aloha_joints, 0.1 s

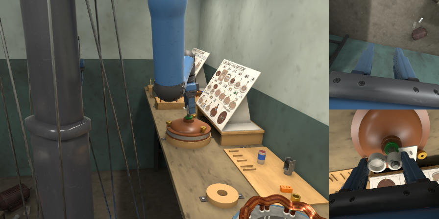R joints -18 6 100 -8 -102 66, 492 -117 152, 9 -10 -99, 76 65 0, 64. L joints 44 -7 126 1 -103 -2, 348 458 217, 19 18 -97, -67 74 1, 40. Torso joints 845. Base. Camera -520 -591 515, 81 49 -32, 52 -85 2
[0.774, -0.120, 2.191, 0.014, -1.800, -0.028, 0.42, -0.315, 0.113, 1.742, -0.135, -1.784, 1.147, 0.68, 0.845, 0.000, 0.000, 0.000]

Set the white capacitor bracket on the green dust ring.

[0.774, -0.120, 2.191, 0.014, -1.800, -0.028, 0.42, -0.314, 0.107, 1.700, -0.134, -1.735, 1.153, 0.62, 0.845, 0.000, 0.000, 0.000]
